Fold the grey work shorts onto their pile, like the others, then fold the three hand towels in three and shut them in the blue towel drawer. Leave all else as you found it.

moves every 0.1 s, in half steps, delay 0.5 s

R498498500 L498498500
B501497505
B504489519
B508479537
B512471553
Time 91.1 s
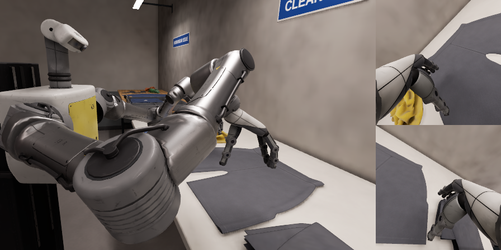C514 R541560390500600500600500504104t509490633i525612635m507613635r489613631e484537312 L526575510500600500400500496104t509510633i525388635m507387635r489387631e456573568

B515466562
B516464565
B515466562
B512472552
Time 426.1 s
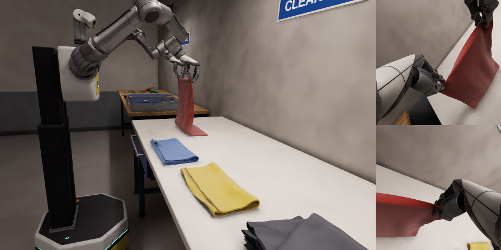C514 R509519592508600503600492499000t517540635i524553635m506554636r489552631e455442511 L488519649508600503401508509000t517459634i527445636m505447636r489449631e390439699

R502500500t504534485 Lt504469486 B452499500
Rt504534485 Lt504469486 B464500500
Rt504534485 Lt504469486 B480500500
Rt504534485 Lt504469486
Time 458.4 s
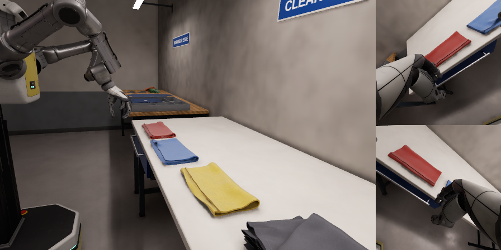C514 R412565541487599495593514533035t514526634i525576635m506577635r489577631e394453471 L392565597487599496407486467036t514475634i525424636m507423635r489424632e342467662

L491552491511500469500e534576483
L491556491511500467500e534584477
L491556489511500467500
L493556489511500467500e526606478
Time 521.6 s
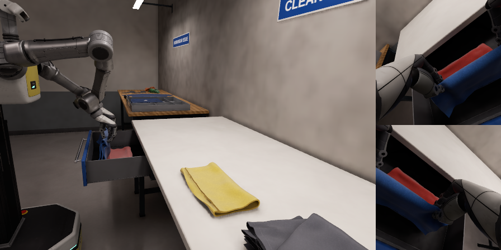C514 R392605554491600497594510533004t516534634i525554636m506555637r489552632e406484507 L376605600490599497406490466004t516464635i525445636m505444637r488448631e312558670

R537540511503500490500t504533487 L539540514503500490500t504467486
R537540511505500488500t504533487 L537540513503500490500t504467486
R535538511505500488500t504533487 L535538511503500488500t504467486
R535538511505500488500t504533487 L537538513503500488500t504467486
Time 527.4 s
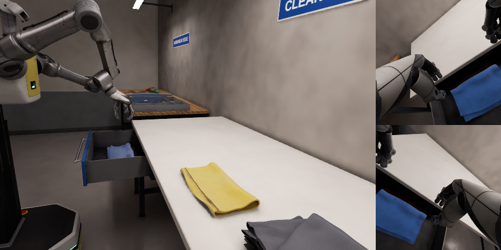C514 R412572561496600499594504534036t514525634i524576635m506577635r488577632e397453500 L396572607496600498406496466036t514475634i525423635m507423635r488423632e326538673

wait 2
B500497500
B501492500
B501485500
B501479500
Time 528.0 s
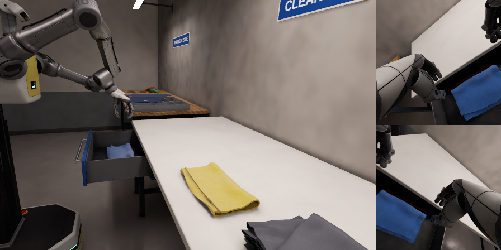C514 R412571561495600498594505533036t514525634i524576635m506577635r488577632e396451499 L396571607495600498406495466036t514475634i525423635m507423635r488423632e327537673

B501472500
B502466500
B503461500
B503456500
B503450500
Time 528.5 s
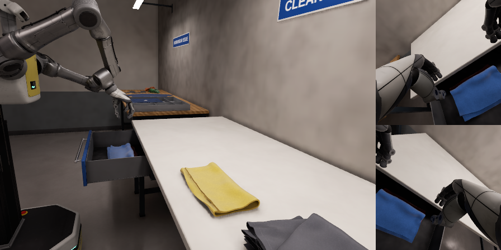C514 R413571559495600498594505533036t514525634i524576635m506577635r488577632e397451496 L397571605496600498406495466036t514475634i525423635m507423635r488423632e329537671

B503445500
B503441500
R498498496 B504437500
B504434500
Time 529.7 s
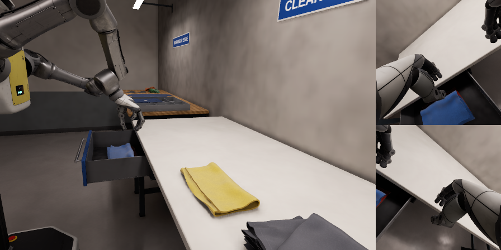C514 R439571499495600498594505533036t514525634i524576635m506577635r488577632e422451437 L422571545495600498406495466036t514475634i525423635m507423635r488423632e354537611

B504426500
B504428500
B504430500
B504433500
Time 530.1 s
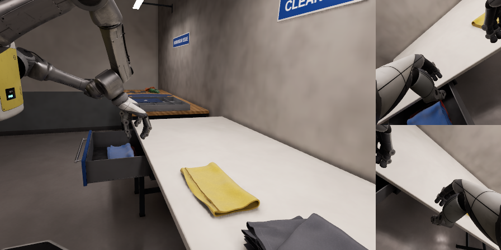C514 R451571470495600498594505534036t514525634i524576635m506577635r488577632e435451407 L435571516495600498406495466036t514475634i525423635m507423635r488423632e366537582

B504436500
B504440500
B503444500
B503448500
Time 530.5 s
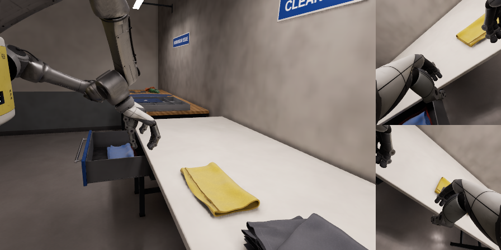C514 R463571441495600499594505534036t514525634i524576635m506577635r488577632e447451379 L447571487495600498406495466036t514475634i525423635m507423635r488423632e378537553

B503454500
B503459500
B502465500
B502471500
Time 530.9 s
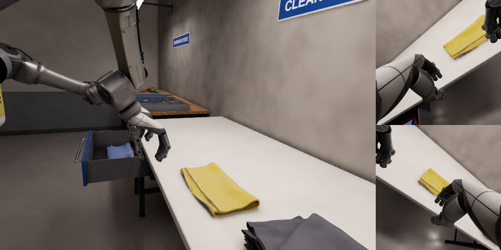C514 R474571416495600499594505534036t514525634i524576635m506577635r488577632e458451354 L458571462495600499406495466036t514475634i525423635m507423635r488423632e389537528

B501477500
B501483500
B500489501
hold
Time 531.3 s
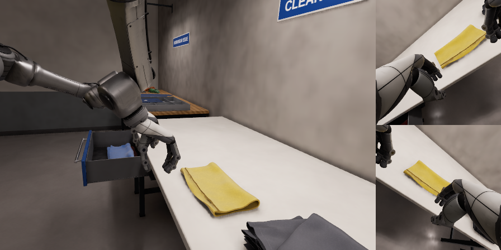C514 R482571397495600499594505534036t514525634i524576635m506577635r488577632e465451335 L465571443495600499406495466036t514475634i525423635m507423635r488423632e397537510

hold
hold
R508498505t499496500i500504500m500504500r500504500 L508498505t499504500i500496500m500497500r500496500
R519498508t499493500i500507500m500507500r500507500 L521498508t499507500i500493500m500493500r500492500
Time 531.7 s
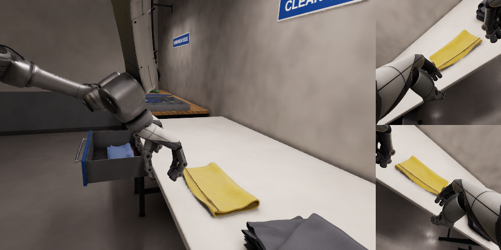C514 R486571388495600499594505534036t514525634i524576635m506577635r488577632e469451326 L469571434495600499406495466036t514475634i525423635m507423635r488423632e401537500

R539500516 L541498516
R558500523 L558500525
R574500531500500498500 L573500533500500498500
R581500535e520542504 L581500535
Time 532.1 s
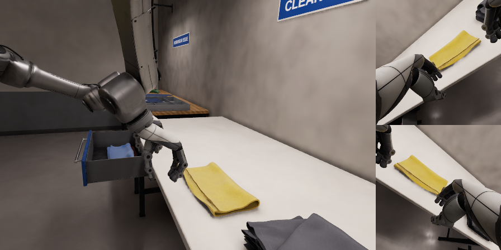C514 R486571387495600498594505534036t514525634i524576635m506577635r488577632e470451325 L469571433495600498406495466036t514475634i525423635m507423635r488423632e401537499

R585502536e524552502 L585500536
R585502532502502498500 L585502534
R584502530502500496500 L583502532500500496500e530482481
R584502530502500496500 L583504532
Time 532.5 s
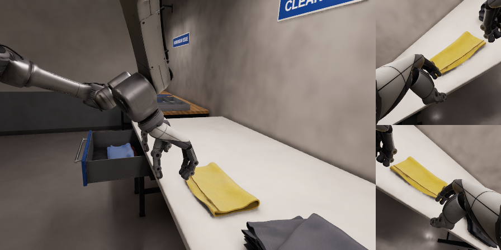C514 R494571391495600498594506534049t513518634i524583635m506583635r488584632e470453327 L478571437495600498406495466049t513482634i525417635m507416635r488416632e402535499

R582510529 L582510529
R582520529 L582520529500500498500
R580534527502500500500 L582532527
R578542525 L578540527500500498500
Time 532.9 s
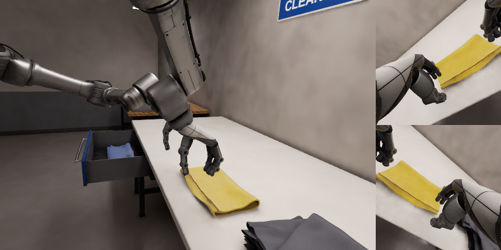C514 R512572399495600498594505533049t513518634i524583635m506584635r488584632e474461328 L495571445495600498406495466050t513482634i525416635m507416635r488415632e407532496

R570544522 L570544522
R558540519 L557540519500500498500
R539530514500500498500 L539528514
R521520508 L523516508
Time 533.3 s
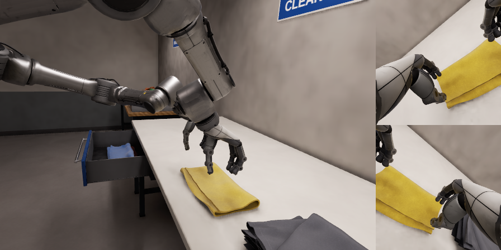C514 R530574405496600498594505533049t513518634i524583635m506584635r488584632e477472332 L513574451495600498406495466050t513482634i525416635m507416635r488415632e414530490

R508508503 L508506503
L500502500
hold
hold
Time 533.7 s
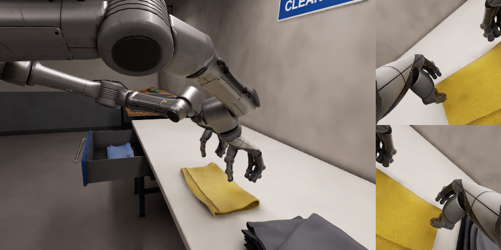C514 R545583411495600498594506534049t513518634i524583635m506584635r488584632e480491338 L528583457494600498406494467050t513482634i525416635m507416635r488415632e422531480

hold
hold
hold
L498496498
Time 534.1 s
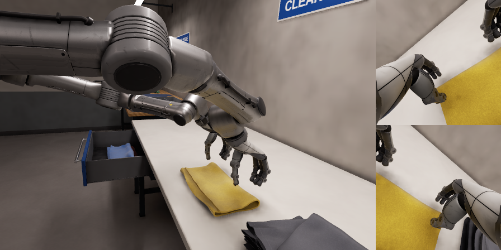C514 R548586412495600498594506534049t513518634i524583635m506584635r488584632e479496340 L532586458495600498406495467050t513482634i525416635m507416635r488415632e424531477

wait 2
L498498500
hold
R496500500t500497500i500503500m500503500r500503500 L498500500t500503500i500497500m500497500r500497500
R496504500t499496500i500504500m500504500r500504500 L496504498t499504500i500496500m500496500r500496500
R496512498500500502500 L496514498500500502500
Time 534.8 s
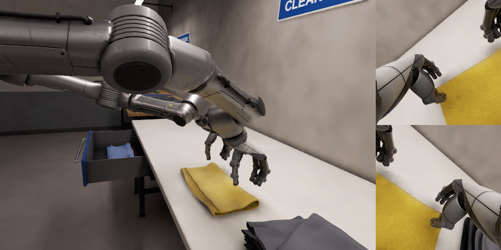C514 R548586412495600498594505534049t513518634i524583635m506584635r488584632e479496340 L532586458495600498406495467050t513482634i525416635m507416635r488415632e424531476

R498522498 L498524498
R498532498500500502500 L500532498500500502500e510506479
R498536498500500502500 L498536496500500502500
R498536498500500502500 L498534496500500502500
R496534498500500502500 L496534498500500502500
R498528496 L498526496500500502500
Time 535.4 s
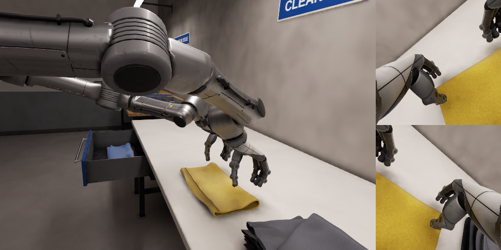C514 R548587412495600498594506534056t513515634i524587635m506587635r488588632e479498341 L532587458495600498406494467057t513486634i525413635m507412635r488412632e424532476

R496518498 L498518498
R496508500500500500500 L496508498
hold
L496502500
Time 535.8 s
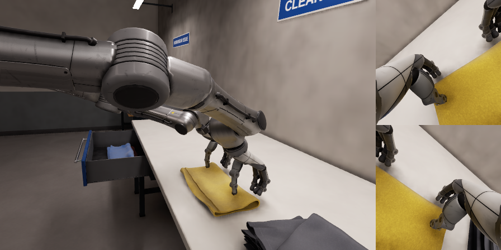C514 R549595412493600497594508534057t513514634i524587635m506588635r488588632e479505342 L532595457493600498406493467058t513486634i525413635m507412635r488412632e425534473

L498502500
hold
hold
R494504497t501504500i500497500m500497500r500496500 L494502497t501496500i500503500m500503500r500504500
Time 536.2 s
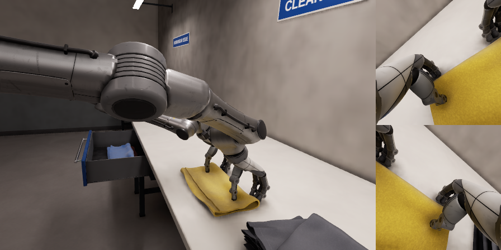C514 R549599411492600497594509534057t513514634i524587635m506588635r488588632e478509343 L532599457492600497406491467058t513486634i525413635m507412635r488412632e425536470

R492504497t501506500i500495500m500495500r500495500 L492504497t501494500i500505500m500505500r500505500
R490506497r500495500 L492506497i500505500r500505500
R492506497t501505500i500495500m500495500r500495500 L492506497t501495500i500505500m500505500r500506500
R492506497t501504500i500496500m500496500r500495500 L494506497i500505500m500504500r500506500
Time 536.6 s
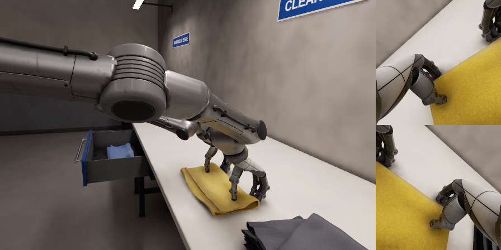C514 R549599411492600497594509534057t513514634i524587635m506588635r488588632e478509344 L532599457492600497406491467058t513486634i525413635m507412635r488412632e426536470

R492508499t501504500i500496500m500496500r500495500 L494506497498500500500t501496500i500505500m500504500r500506500
R492508499t501504500i500496500m500496500r500494500 L492506497t501496500i500505500m500504500r500506500
R490506499t501504500i500496500m500496500r500494500 L492506497t501496500i500505500m500504500r500506500
R490506497t501504500i500496500m500496500r500494500 L492506497t501496500i500505500m500504500r500506500
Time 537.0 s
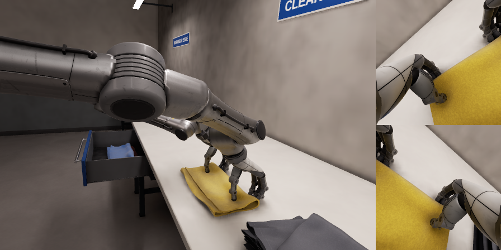C514 R548599411492600497594509534049t513517634i524582635m506583635r488583632e478509343 L532599457492600497406491467050t513483634i525418635m507417635r488417632e425536471

R490508497t501504500i500496500m500496500r500494500 L492506497t501496500i500505500m500504500r500506500
R490508497t501504500i500496500m500496500r500494500 L492506497t501496500i500505500m500504500r500506500
Rt501504500i500496500m500496500r500494500 L492506497t501496500i500505500m500504500r500506500
R492508497t501504500i500496500m500496500r500494500 L492506497t501496500i500505500m500504500r500506499
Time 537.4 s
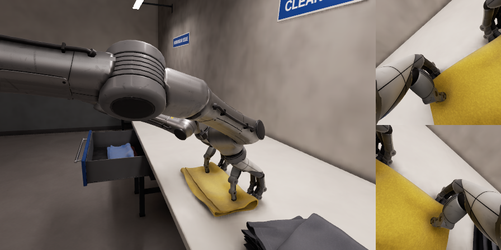C514 R547599411491600497594509534041t514520634i524577635m506578635r489576632e478508343 L531599456491600497406491467040t514479634i525424635m507422635r488425632e425536471

R490508497i500496500m500496500r500494500 L492506495t501496500i500505500m500504500r500506499
Rt501504500i500496500m500496500r500494499 Li500506500m500504501r500506500
R490508497i500495500m500495500r500493499 L492508495t501496500i500506499m500504500r500505500
R490508497t501503501i500495500m500495500r500493499 L492508497t501496500i500507499m500505500r500505500
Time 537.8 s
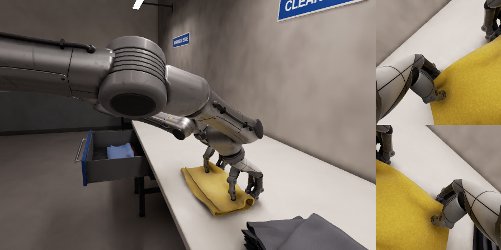C514 R546599410492600497594509534032t514524634i524573635m506572635r489568632e479507342 L530599456491600497406491467031t514476634i525430635m507427635r488432632e424537472

R490508497t501503501i500495500m500495500 L492506497t501496501i500507500m500506500r500506500
R490508497t501504501i500494500m500495500r500494499 L492508497t501495500i499507499m500505500r500506500
Rt501506500i500493500m500495500r500494499 L490508497t501494500i499502499m500506500r500506499
R492510497t501506500i500492499m500494499r500494499 Lt500498499m500506499
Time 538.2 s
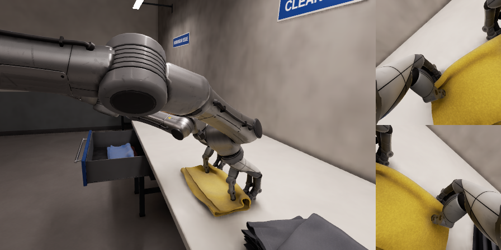C514 R545599410492600497594509534025t515527634i525568635m506568635r488562632e479506341 L529599456492600497406491467023t515473634i525435636m507432636r488439632e423537473

Rt500501500i500491499m500493499r500495499 Lt500498500m500507499
Ri499495499m500493499 Lm500508499
Rm500493499
Rm500493499 Lt501495499i499504499m499504498r501500500
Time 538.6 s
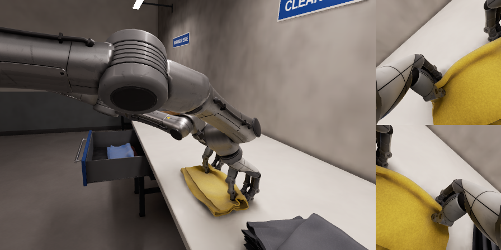C514 R544599410492600497594509534018t515530634i525564636m506563636r488557632e479505341 L528599455492600497406491467018t515471635i526437637m507438636r488445632e423537474

Rt501509499i499493498m500496498 Lt502483496i498510497m499506496
R494510497t502521495i498486495m499494496 Lt503472492i498516494m499509495r500501500
Rt504531489i497481492m499490494 Lt504465488i497519492m499512494
Rt504534487i496480491m499489494 Lt503469489
